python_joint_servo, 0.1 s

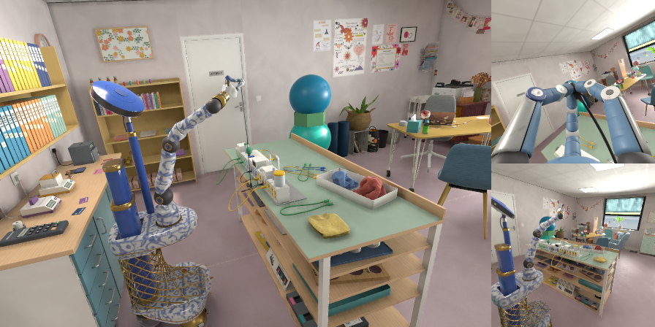R joints 25 13 6 48 -84 -54 -108, 588 17 1556, 71 60 38, 63 -28 -73, 8, tips 0 -8 144, 12 5 146, -13 5 146. Torso joints 393. Base. Camera 257 -1490 1660, 20 91 -36, 97 -24 -8
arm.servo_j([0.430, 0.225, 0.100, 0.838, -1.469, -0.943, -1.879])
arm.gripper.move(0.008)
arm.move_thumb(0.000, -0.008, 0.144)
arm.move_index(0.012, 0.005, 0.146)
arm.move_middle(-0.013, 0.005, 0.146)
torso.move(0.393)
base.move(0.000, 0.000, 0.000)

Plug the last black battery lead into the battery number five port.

arm.gripper.move(0.000)
arm.move_thumb(0.000, -0.008, 0.143)
arm.move_index(0.005, 0.003, 0.142)
arm.move_middle(-0.005, 0.004, 0.142)
